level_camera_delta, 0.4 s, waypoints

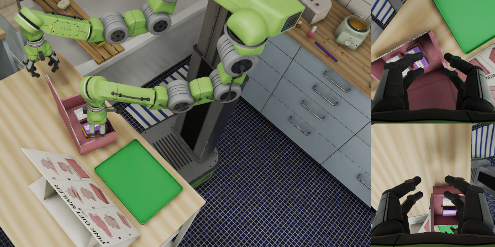R -396 1137 907, 0 100 0, 85 0 52, 46, tips 19 -31 146, 18 31 146, -18 31 147, -18 -31 146. L -157 1194 690, -1 100 0, 8 0 -100, 41, tips 18 29 146, 18 -28 146, -18 -28 146, -18 27 146. Base. Camera 2157, 13 84 52, 99 -15 0

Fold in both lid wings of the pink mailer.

R500500500500500500499t500500500i500500500m500500500r500500500 L539479414500587500506t500503501i500496501m500497501r500504501
